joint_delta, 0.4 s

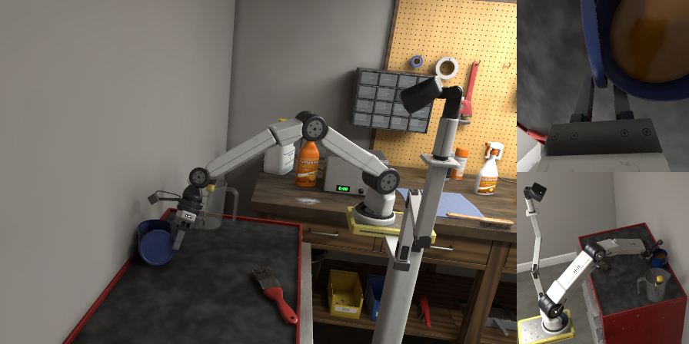R joints -24 54 67 30 40 -19, 682 322 51, 21 45 -87, 43 -84 -33, 23. Camera 399 1307 617, 7 -94 -32, -99 -11 8

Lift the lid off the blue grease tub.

R500500500500500500477
